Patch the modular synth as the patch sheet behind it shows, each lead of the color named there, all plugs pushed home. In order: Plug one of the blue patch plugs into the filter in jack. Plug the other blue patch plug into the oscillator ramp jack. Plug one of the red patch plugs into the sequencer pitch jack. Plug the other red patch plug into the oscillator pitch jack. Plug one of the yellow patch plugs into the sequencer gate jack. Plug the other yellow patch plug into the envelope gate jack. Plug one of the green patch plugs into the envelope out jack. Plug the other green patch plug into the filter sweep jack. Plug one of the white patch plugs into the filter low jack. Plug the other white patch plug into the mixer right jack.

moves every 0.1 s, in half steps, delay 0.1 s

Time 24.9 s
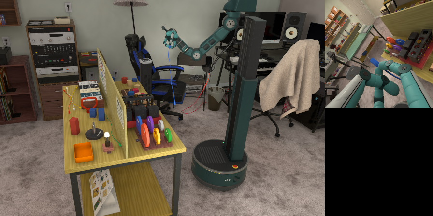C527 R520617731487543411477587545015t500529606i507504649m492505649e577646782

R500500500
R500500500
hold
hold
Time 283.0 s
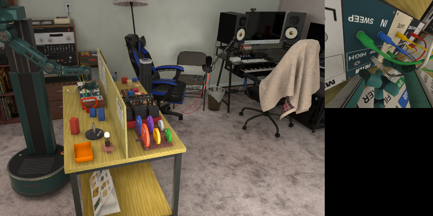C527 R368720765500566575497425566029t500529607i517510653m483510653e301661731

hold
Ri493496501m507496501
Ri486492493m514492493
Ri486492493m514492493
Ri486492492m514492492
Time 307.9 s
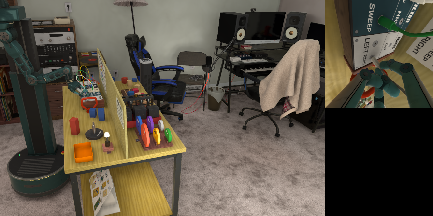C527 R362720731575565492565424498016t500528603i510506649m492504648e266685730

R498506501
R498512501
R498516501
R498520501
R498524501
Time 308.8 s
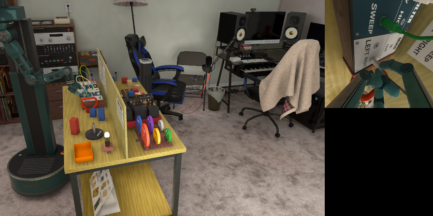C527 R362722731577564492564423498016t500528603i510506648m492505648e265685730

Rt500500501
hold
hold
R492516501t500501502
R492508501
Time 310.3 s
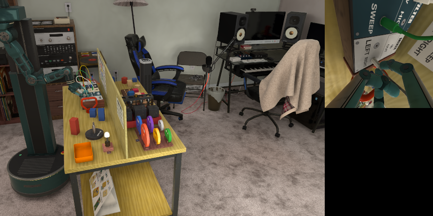C527 R362721731575565492565424498017t500529604i510506649m492505649e266685730

Rt500500501i506504499m494504499
Rt500500498i508504500m492504500
Ri506503503m493504503
Ri502501504m496502504
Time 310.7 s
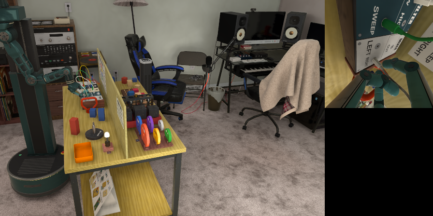C527 R361722731575565492565424498027t500529605i517510647m485509647e265685730

Ri499499503m500500503
Ri499499502m501500502
Rt500500501
Ri500500501m500500501
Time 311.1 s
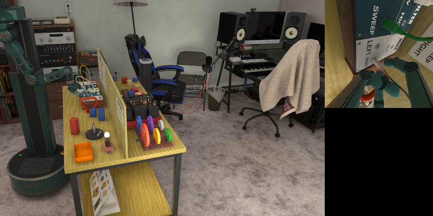C527 R362722731575565492565424498032t500529604i519511652m481511652e265685730

Rt500500502
Rt500500502
hold
R487496500
R462490501
R437486502499500498500
R419484500499500496500
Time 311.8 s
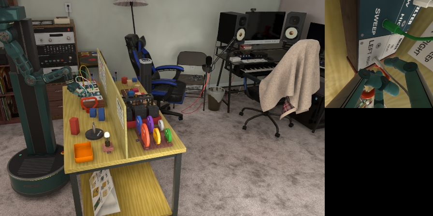C527 R359721731575565492565424498032t500529606i519511652m481511652e263686730

R411484496500500494500
R410486492500500494500
R420488491500500494500
R433492491498500494500
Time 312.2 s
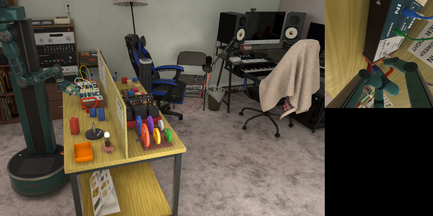C527 R341717731578563492563422498032t500529606i519511652m481511652e246689729

R453494494498500494500
R478498497
hold
R502500499
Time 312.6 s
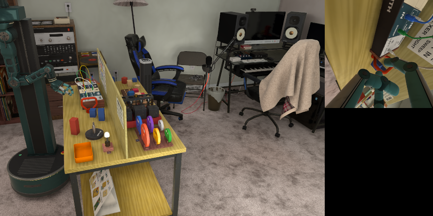C527 R331716729580560492560420499032t500529606i519511652m481511652e234690728

hold
R490500497t500473535i499499500m501499500
R469500492t500450544i504502500m497502500
R452500486t500447536i509505500m491505500
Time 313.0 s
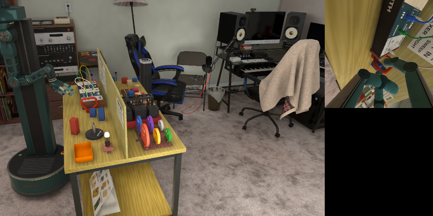C527 R331716729580560492560420499029t500525616i519511652m481511652e233690728

R447500483t500464514i513508500m487508500
R447500483t500477504i511506500m489507500
R447500483i507504500
R449500482
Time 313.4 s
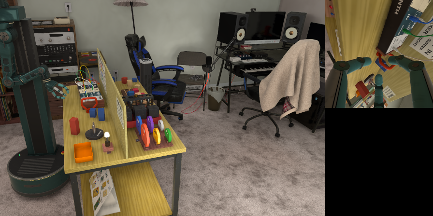C527 R320716726580560492560420499050t500469652i530517652m470517652e223688727

R450500484t500497500
R459500487
R478500493
R495500498
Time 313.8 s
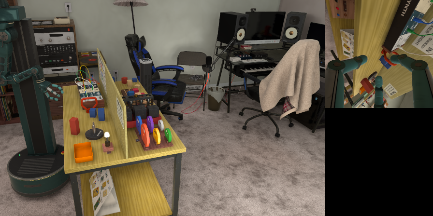C527 R310716723580560492560420499060t500462652i533519652m467519652e212686729

hold
hold
hold
hold
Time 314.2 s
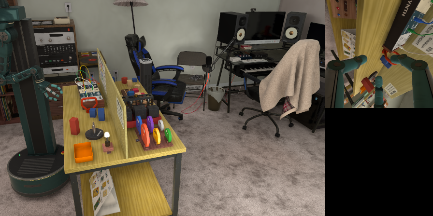C527 R310716723580560492560420499060t500462652i533519652m467519652e211686729

hold
hold
hold
hold
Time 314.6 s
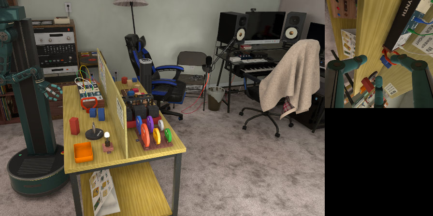C527 R309716723580560492560420499060t500462652i533519652m467519652e211686729

hold
hold
hold
hold
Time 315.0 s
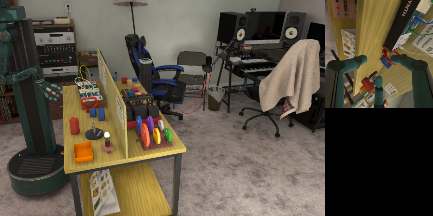C527 R310716723580560492560420499060t500462652i533519652m467519652e211686729

hold
hold
hold
hold
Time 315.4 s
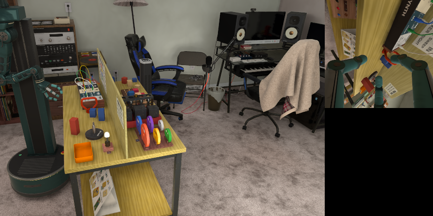C527 R310716723580560492560420499060t500462652i533519652m467519652e211686729

done
